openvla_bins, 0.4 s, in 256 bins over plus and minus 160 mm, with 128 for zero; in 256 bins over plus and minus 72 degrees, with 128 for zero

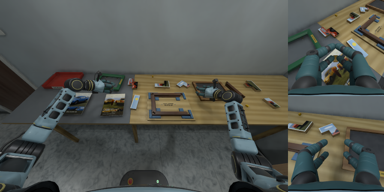R 423 -48 713, -16 -27 95, 98 -14 13, 39, tips 19 -28 131, 19 28 131, -19 28 131, -19 -28 131. L -214 -64 649, 57 -5 82, 71 52 -46, 0, tips 19 5 130, 19 -8 130, -19 -11 131, -19 9 131. Base. Head 0 48. Camera 592, 1 -67 -74

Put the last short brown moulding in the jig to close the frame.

129 128 129 128 128 128 90 128 128 128 128 128 128 128 128 128 128 128 128 129 128 128 128 128 128 0 128 128 128 128 128 128 128 128 128 128 128 128 140 63 128 128 128
